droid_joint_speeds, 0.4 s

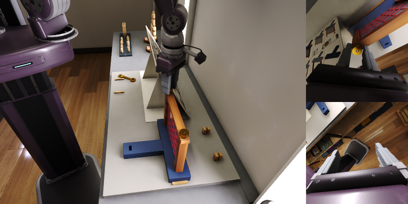R joints 12 -10 42 124 54 32 79, 320 -145 319, 16 40 -90, 67 -72 -21, 94. L joints 46 30 25 98 0 26 155, 325 462 225, 0 0 -100, 36 -93 0, 32. Torso joints 876. Base. Camera 749 143 602, -66 39 -64, 51 86 1

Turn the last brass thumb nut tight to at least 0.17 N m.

[0.00, 0.00, 0.00, 0.00, 0.00, 0.00, 0.00, 0.00, -0.01, -0.01, 0.01, 0.00, -0.03, 0.00, -2.06, 0.81, 0.000, 0.000, 0.000, 0.000]
